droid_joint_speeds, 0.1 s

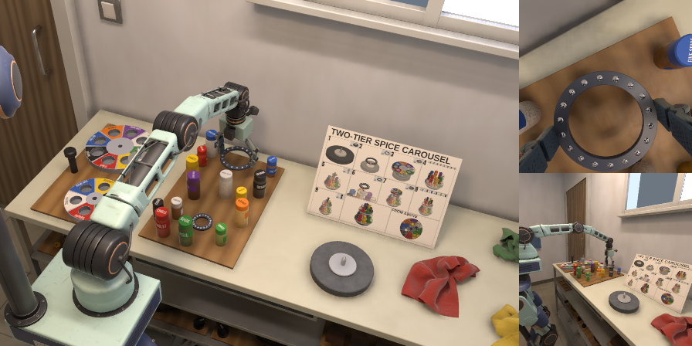R joints 2 73 -6 38 6 63 6, 750 -61 79, 10 -2 -99, -21 -98 0, 117. Torso joints 407. Base. Camera -556 -506 1302, 70 19 -68, 32 -94 6

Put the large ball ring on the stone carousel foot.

[0.12, -0.57, -0.01, 0.50, -0.01, 0.07, -0.13, 0.19, 0.000, 0.000, 0.000, 0.00]
